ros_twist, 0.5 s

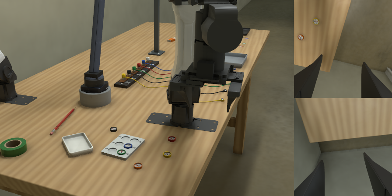R 398 -294 922, 4 3 -100, -2 100 3, 75. L 274 404 960, 4 0 -100, -1 100 0, 75. Camera 951 496 1264, -87 -29 -39, -31 95 -1

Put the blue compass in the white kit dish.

right_twist: {linear: {x: 0.000, y: 0.000, z: 0.000}, angular: {x: 0.00, y: 0.00, z: 0.00}}
right_gripper: {position: 0.075}
left_twist: {linear: {x: 0.000, y: -0.017, z: -0.008}, angular: {x: -0.01, y: 0.00, z: 0.10}}
left_gripper: {position: 0.057}
